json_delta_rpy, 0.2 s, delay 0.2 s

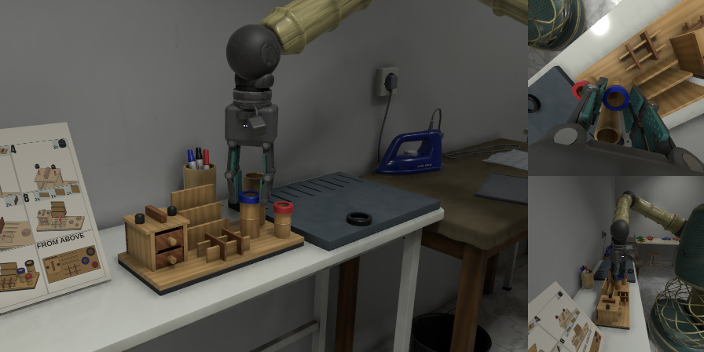R 618 152 101, 1 0 -100, 83 55 1, 38. Camera 21 766 377, 65 -71 -28, -73 -68 2

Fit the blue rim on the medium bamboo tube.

{"arm": {"position": {"x": 0.4, "y": 0.4, "z": 0.0}, "rotation": {"roll": -0.1, "pitch": 0.2, "yaw": 0.0}, "grip": 0.47}}
